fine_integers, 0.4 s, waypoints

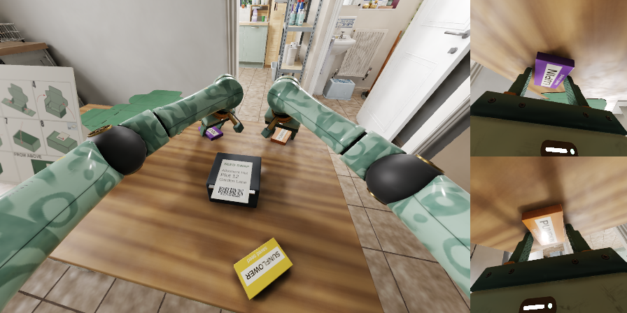R 788 -125 16, 44 -22 -87, 43 90 -1, 65. L 783 150 18, 37 38 -85, -71 70 1, 64. Base. Camera 281 8 356, 73 7 -68, 10 -100 0
78757,-12451,1593,5828,25677,-1628,6506,78331,15012,1762,-10093,24064,2996,6381,0,0,0

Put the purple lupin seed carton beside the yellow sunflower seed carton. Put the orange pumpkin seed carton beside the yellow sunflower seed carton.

78757,-12463,1605,5905,25626,-1579,6353,78329,15005,1777,-10089,24063,2984,6081,-9,-3,-4
